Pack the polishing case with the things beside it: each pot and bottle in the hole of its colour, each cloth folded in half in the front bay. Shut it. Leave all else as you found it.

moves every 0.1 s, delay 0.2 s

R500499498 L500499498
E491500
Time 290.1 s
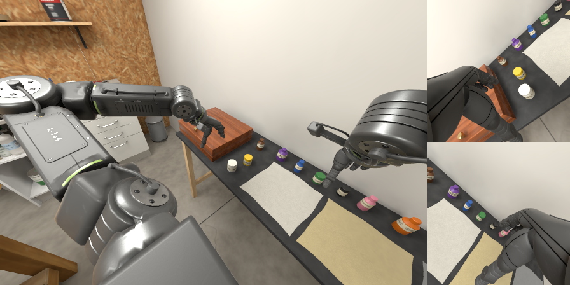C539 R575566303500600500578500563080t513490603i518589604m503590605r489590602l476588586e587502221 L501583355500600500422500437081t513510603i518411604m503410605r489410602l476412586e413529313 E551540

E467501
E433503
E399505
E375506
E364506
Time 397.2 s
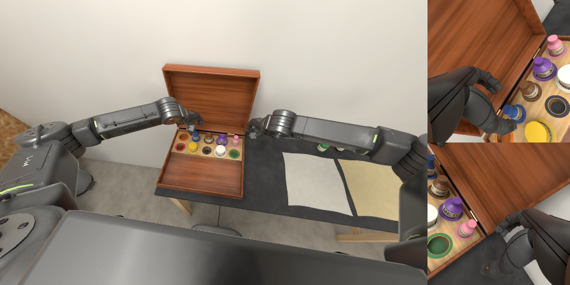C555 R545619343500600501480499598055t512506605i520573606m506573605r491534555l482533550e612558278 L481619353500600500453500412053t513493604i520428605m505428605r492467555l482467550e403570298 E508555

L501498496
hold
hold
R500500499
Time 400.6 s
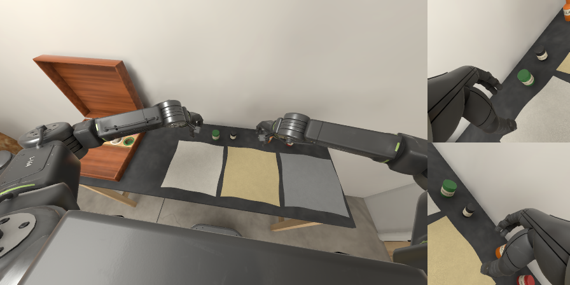C555 R552617339500600500487500599055t512506605i520573606m506573605r491534555l482533550e613557273 L482617350500600500461500408053t513493604i520428605m505428605r492467555l482467550e400571299 E508555

B500468500
B500474500
B500481500
B500488500
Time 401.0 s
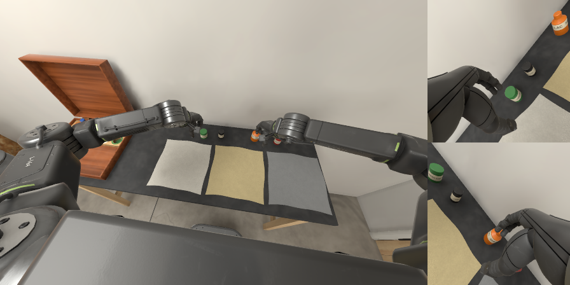C555 R552617339500600500487500599055t512506605i520573606m506573605r491534555l482533550e614557273 L482617350500600500461500408053t513493604i520428605m505428605r492467555l482467550e401571299 E508555

hold
hold
hold
hold
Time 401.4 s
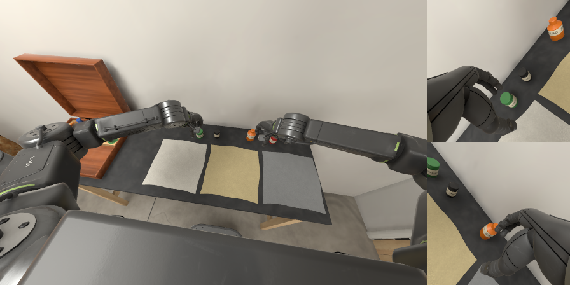C555 R551617339500600500487500599055t512506605i520573606m506573605r491534555l482533550e615557273 L482617350500600500461500408053t513493604i520428605m505428605r492467555l482467550e402571298 E508555

hold
hold
R501501503t500498500i500502500m500502500 L501502502t500501500i500499500m500499500
R500503509 L500505506
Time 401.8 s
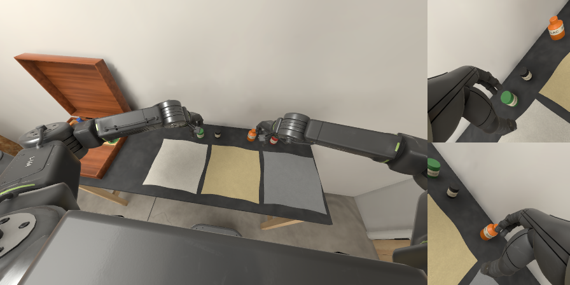C555 R552617339500600500487500599055t512506605i520573606m506573605r491534555l482533550e616557273 L483617350500600500461500408053t513493604i520428605m505428605r492467555l482467550e403571298 E508555

R500507520 L499510513
R501510530 L500515520
R503513537 L500519526
R503514540 L501521528
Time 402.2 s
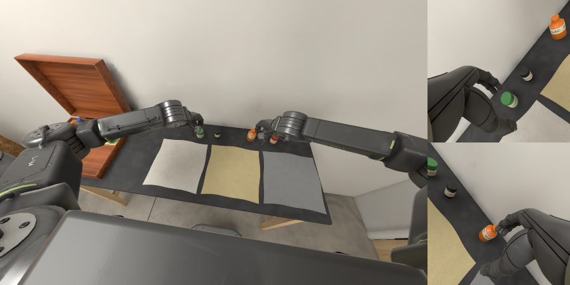C555 R552619343500600500487500599058t512504605i520575606m506575605r491534555l482533550e615558274 L483619352500600500461500408055t513494604i520427605m505427605r492467555l482467550e404572299 E508555

R503515541 L500521529
R502515541 L500521528
R502517540 L500522528
R502520536 L500523526
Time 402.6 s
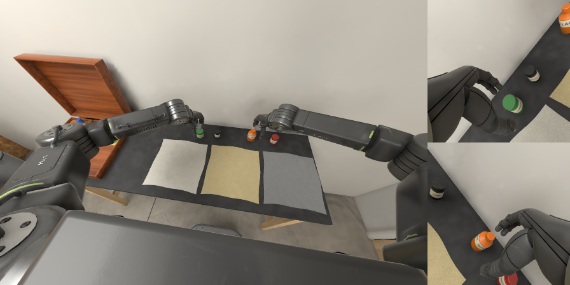C555 R553623355500600499487501599058t512504605i520575606m506575605r491534555l482533550e610560280 L483626361500600500461500408055t513494604i520427605m505427605r492467555l482467550e408574301 E508555

R502528527 L500526522
R502534517 L500529516
R501536508 L501530509
R501535502 L500528504
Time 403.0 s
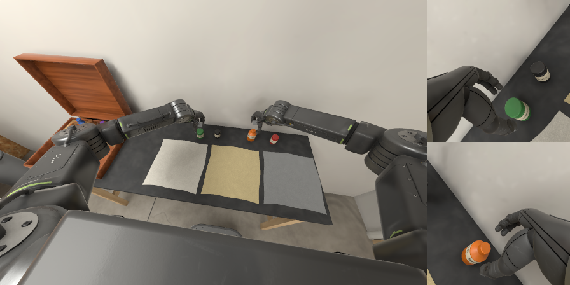C555 R554631366500600499487501599058t512504605i520575606m506575605r491534555l482533550e602563286 L483634369500600499461500408055t513494604i520427605m505427605r492467555l482467550e413577303 E508555

R500529499 L500524501e509508501
R500524498 L500519499
R500517499 L500513499
R499512499 L500508499
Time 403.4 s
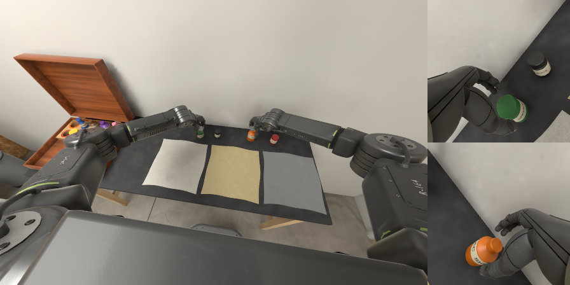C555 R554641368500600500487500599058t512504605i520575606m506575605r491534555l482533550e598568287 L483642371500600500461500408055t513494604i520427605m505427605r492467555l482467550e417581303 E508555

R500506499
L500502499
hold
hold
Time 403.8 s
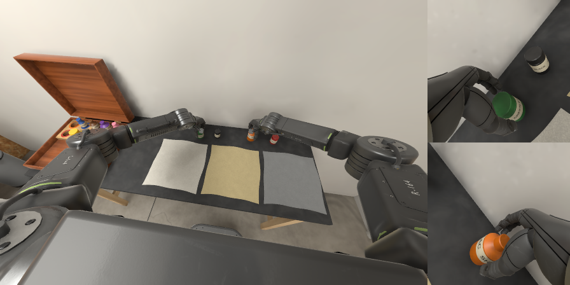C555 R554645368500600500487500599058t512504605i520575606m506575605r491534555l482533550e597571287 L483645371500600500461500408055t513494604i520427605m505427605r492467555l482467550e418581303 E508555

hold
Rt500502500m500497500 Lt500496500i500502500m500503500
R499499499t500504500i500497500m500495500 L499499498t500494500i500504500m500505500
Rt500504500 L499499498500501500500i500504500m500505500
Rt500504500m500495500 Lt500495500i500505500m500505500
Rt500504500i500497500m500495500 Lt500496500i500505500m500505500
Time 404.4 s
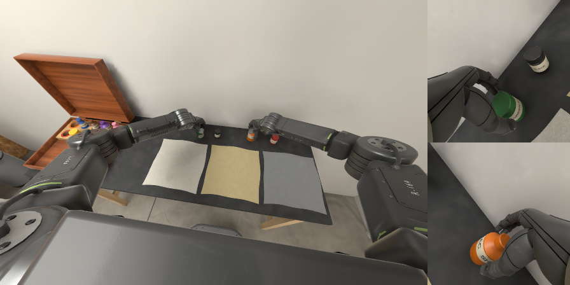C555 R554645368500600500487500599055t512505605i520574606m506573605r491534555l482533550e597571287 L483646371500600500461500408049t513491604i520429605m505430605r492467555l482467550e418582303 E508555

Rt500504500m500495500 Lt500496500i500505500m500505500
Rt500504500i500497500m500495500 Lt500496500i500505500m500505500
Rt500504500i500497500m500495500 Lt500496500i500505500m500505500
Rt500504500i500496500m500495500 Lt500496500i500506500m500505500
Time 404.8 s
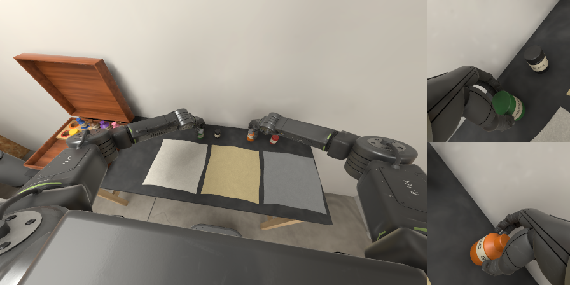C555 R553645368500600500487500599046t512510605i520570606m506567605r491534555l482533550e597571287 L483646371500600500460500408038t513486604i520435606m505436605r492467555l482467550e417581303 E508555

Rt501500500i500495500m500495500 Li500502499m500501499
Rt500499500i500494500m499500500 Lt501489498i500504499m500504498r500499499l501500499
Ri500494500 Lt501482496i499507498m500506497r500500497l501500498
Ri500493500 Lt501482496i499508499m500508498
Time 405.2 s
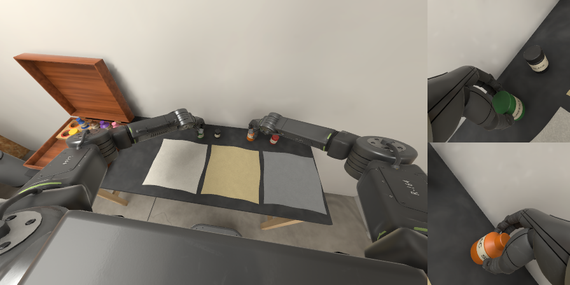C555 R553645368500600500487500599039t513512605i520566606m506562606r491534555l482533550e597571287 L483645371500600500460500408034t513485605i520439606m505439606r492467555l482467550e417581303 E508555

Rt500504499i500497499m500498499 Lt501482496i499510498m499509498l501500498
Rt501512498i499495498m500494498r500500499l500500499 Lt502482496r500500498l500500498
Rt502519497i499493498m500491498r500500497l501500498 Lr500500498
Rt502519497i499490498m500492498 Lr500500498l500500498
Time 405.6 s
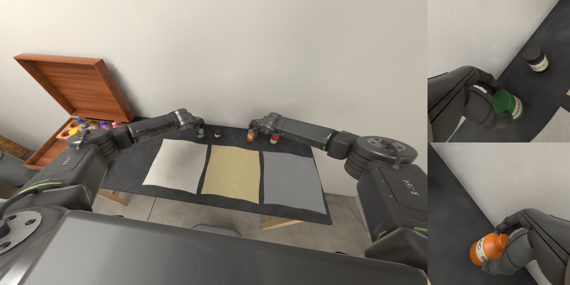C555 R553645368500600500487500599039t512510605i520561606m505562605r491534555l482533550e597571287 L483646371500600500460500408032t512483604i520438605m505439605r492467553l483467548e417581303 E508555

R500495498t501519497i499489498m500492498l501501498 L499496499r500500498
R500490498t501513498i499492498m500494498r500500498l501500498 L499491498
R499480497r500500498 L500483498r499499498l500499498
R499470497r500500498l500500498 L500474497
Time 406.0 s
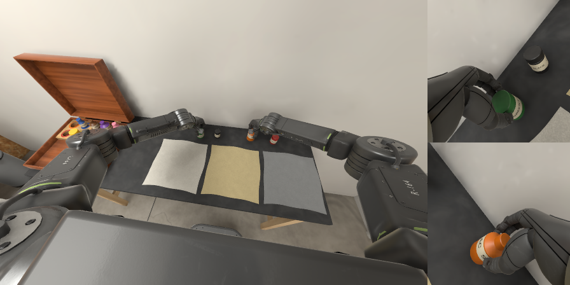C555 R553645368500600500487500599035t513513604i520561605m505560605r491534553l482533548e597571287 L483645371500600500460500408031t513483604i520439605m505440605r492467550l482467545e417581303 E508555

R498457496i499492499r500500498l500500498 L499463496
R496448495t501515498i499491499r500500498 L497454495
R486447490500497500500t501517497i499490498m500493498r500501498l500501498 L489452489500502500500r500499499l500499499
R473452485500494500500t501519497i499489498m500492498r500501498 L481455484500504500500
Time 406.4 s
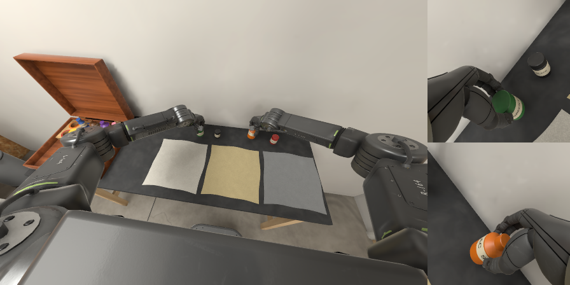C555 R553638367500600500488500599035t513513604i520561605m505560605r492534551l482533545e599567287 L483639371500600500461500408031t513483604i520439605m505440605r491466548l482466544e415579303 E508555

R460466480500491499500 L470466477499507500500
R450479476500489499500r500501499l500501499 L463476473499509500500e461477479
R444489475500487500500t502519496r500501499 L457485470499509500500e459479473
R442494474500486500500 L455489468500510500500
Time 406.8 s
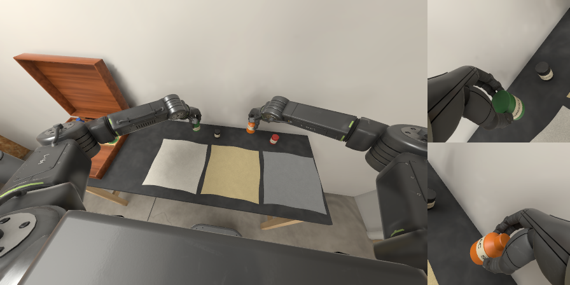C555 R547623364500600500483500599034t513513605i520561606m505559605r492535548l482534543e602560287 L478625367500600500458500409031t513483604i520439605m505440605r492465547l482465543e407573301 E508555

R442495474499486500500 L455490468500510500500
R443495474500486500500 L456491468500510500500
R447496475500488500500 L458492470499509500500
R452496478500489500500 L462493473499508500500
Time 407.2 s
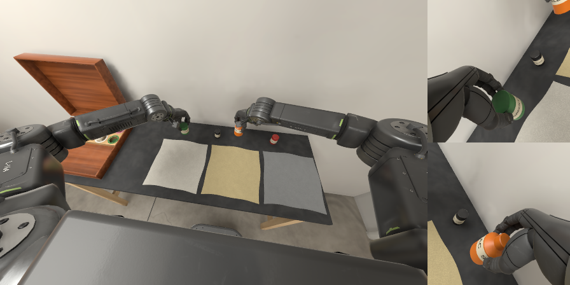C555 R530620356501600500469500595034t513513605i520561606m505559605r492535547l482535543e597560291 L465621358500600500449500414031t513483604i520439605m505440605r492465547l482465543e394566291 E508555

R463497483500491501500 L471494479499507500500
R474498487 L480496485
R486498492500496501500 L490497491500503500500
hold
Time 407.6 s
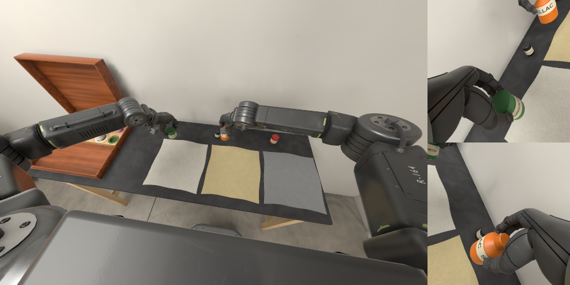C555 R514619350501600500458500591034t513513604i520561606m505559605r492535547l482535543e591560295 L453619350500600500441500419031t513483604i520439605m505440605r492465547l482465543e385561281 E508555

hold
hold
hold
B500501500
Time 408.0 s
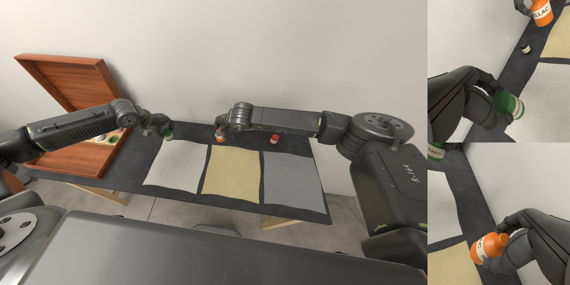C555 R510619348500600500455500589034t513513604i520561606m505559605r492535547l482535543e589561296 L450618348500600500439500421031t513483604i520439605m505440605r492465547l482465543e383559278 E508555

B500505500
B500510500
B500515500
L498500499 B500520500
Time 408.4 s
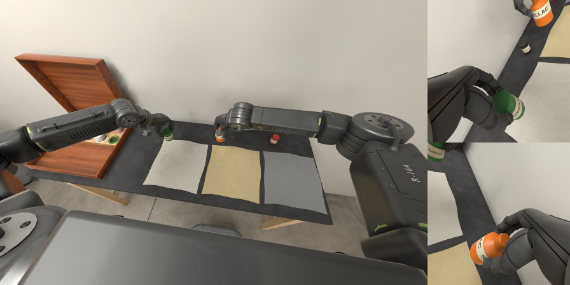C555 R510619348500600500455500589034t513513604i520561606m505559605r492535547l482535543e588561296 L450618348500600500439500421031t513483604i520439605m505440605r492465547l482465543e383559278 E508555

B500526500
B500531500
B500536499
B500540499
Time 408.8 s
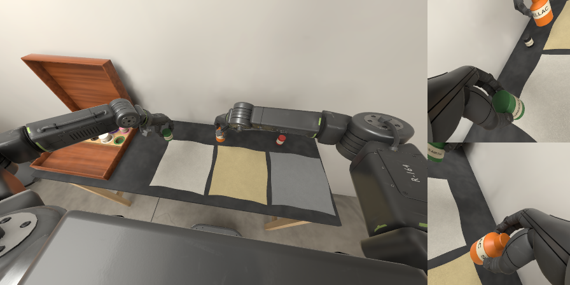C555 R510619348500600500455500589034t513513604i520561606m505559605r492535547l482535543e590561295 L450618348500600500439500421031t513483604i520439605m505440605r492465547l482465543e384559278 E508555

B500544500
B499548500
B499552500
Lt500482496i498510498m501508498r500499499 B500556499
